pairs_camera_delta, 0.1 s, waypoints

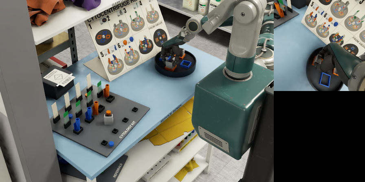R 148 -129 1804, -2 89 46, -87 -25 44, 17, tips 15 24 125, 15 66 125, 7 45 63, -11 43 56, -22 42 51. Base. Camera 1113, 0 -77 -64

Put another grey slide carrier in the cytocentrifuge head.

position x=+3 y=+3 z=+4 rotation rx=-1.1 ry=-2.9 rz=+3.5 grip=-16 thumb thumb_x=+2 thumb_y=+13 thumb_z=-3 index index_x=+1 index_y=-11 index_z=-3 middle middle_x=+0 middle_y=+0 middle_z=+0 ring ring_x=+0 ring_y=+0 ring_z=+0 little little_x=+0 little_y=+0 little_z=-1 | base forward=+0 left=-1 turn_left=+0.0
